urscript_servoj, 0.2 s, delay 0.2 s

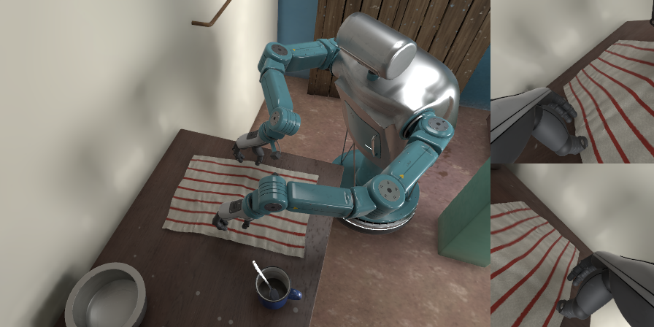R joints 135 -3 -99 72 -103 105 -66, 659 -6 53, 1 -2 -100, 71 -71 2, 40, tips 15 19 124, 21 74 125, 4 74 125. L joints 119 26 -73 52 84 -69 -6, 799 189 56, 1 0 -100, -85 52 -1, 39, tips 15 -20 124, 21 -74 125, 4 -74 125. Torso joints 24. Camera 925 627 903, -23 -58 -78, -90 43 -5
servoj([2.3644, -0.0491, -1.7208, 1.2513, -1.8016, 1.8242, -1.1563]) # right
rq_move(149) # right
set_thumb([0.015, 0.019, 0.124]) # right
set_index([0.021, 0.074, 0.125]) # right
set_middle([0.004, 0.074, 0.125]) # right
servoj([2.0810, 0.4510, -1.2721, 0.9141, 1.4738, -1.1979, -0.1090]) # left
rq_move(150) # left
set_thumb([0.015, -0.020, 0.124]) # left
set_index([0.021, -0.074, 0.125]) # left
set_middle([0.004, -0.074, 0.125]) # left
set_torso([0.024])

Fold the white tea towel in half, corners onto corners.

servoj([2.3491, -0.0708, -1.7002, 1.2423, -1.8081, 1.8635, -1.1154]) # right
rq_move(148) # right
rq_move(149) # left
set_middle([0.004, -0.075, 0.125]) # left
